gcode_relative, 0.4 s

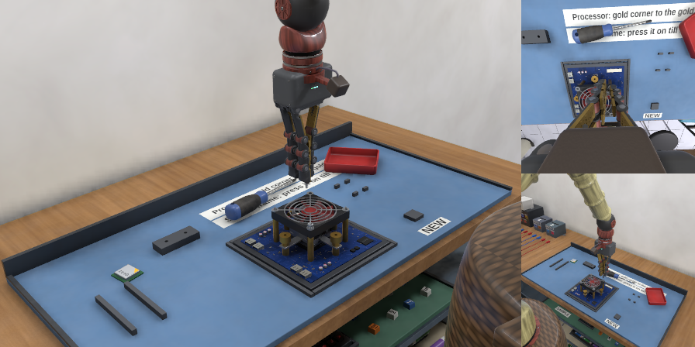R 529 107 131, 1 0 -100, 22 -98 0, 7. Camera -304 622 596, 80 -41 -43, -48 -88 -4

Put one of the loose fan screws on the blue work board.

G91 G1 X29.0 Y69.1 Z2.2 A0.0 B0.0 C0.0 S0.0
